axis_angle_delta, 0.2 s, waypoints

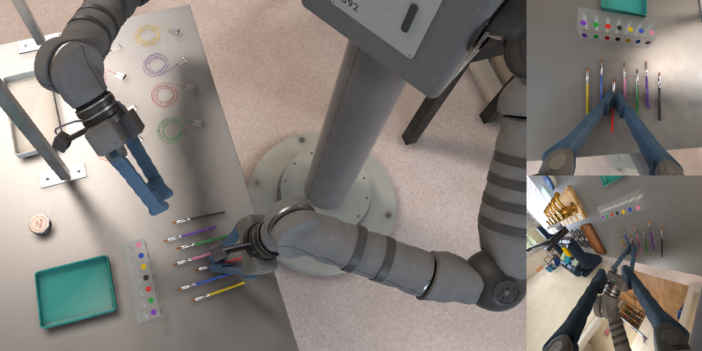R 549 -80 195, 11 76 -64, -56 -48 -67, 30. L 533 36 18, 36 -36 -86, -62 -78 7, 0. Camera 683 232 1039, -31 -23 -92, -67 74 4

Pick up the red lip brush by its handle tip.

right position: 1.2 1.2 -0.2; rotation: -0.65 -0.53 0.55 5.5
left position: -4.1 2.7 -0.2; rotation: 0.41 0.91 -0.11 0.5
